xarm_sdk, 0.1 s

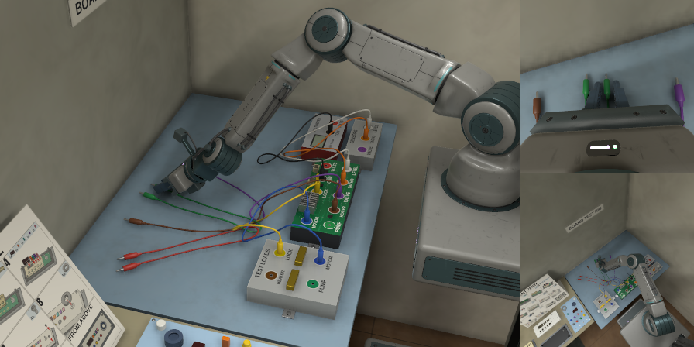R 777 -43 17, 75 -18 -64, -24 -97 -1, 22. Base. Camera 215 1172 1008, 21 -78 -58, -96 -26 1
arm.set_servo_cartesian([776.7, -43.5, 16.7, -179.1, -50.2, -14.5])
arm.set_gripper_position(169)
base.move(0.0, 0.0, 0.0)

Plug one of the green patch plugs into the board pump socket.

arm.set_servo_cartesian([776.4, -43.2, 14.3, -179.2, -50.2, -14.4])
